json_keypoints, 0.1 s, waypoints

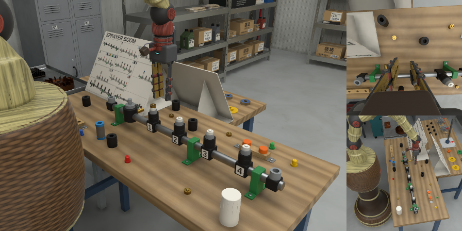R 548 101 137, -1 -1 -100, 21 -98 1, 35. Base. Camera -4 -799 558, 50 75 -43, 83 -55 0
{"arm": {"points": [549.5, 102.6, 256.7, 541.8, 128.5, 136.6, 553.6, 74.4, 136.9]}, "base": [0.0, 0.0, 0.000]}

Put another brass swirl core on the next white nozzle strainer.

{"arm": {"points": [582.5, 127.8, 221.6, 575.9, 155.1, 101.7, 587.5, 101.0, 101.5]}, "base": [0.3, -0.8, 0.000]}
